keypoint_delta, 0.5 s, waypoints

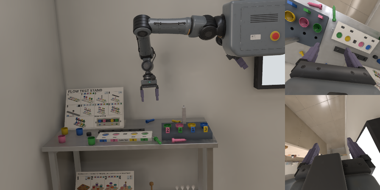R 607 196 1667, 57 81 -10, 16 0 99, 94. L 27 375 1666, 2 99 -15, -99 0 -13, 81. Camera 606, -1 20 98, 100 5 0

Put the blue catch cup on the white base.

R500500500500500500500500500 L438529521493492498470493437
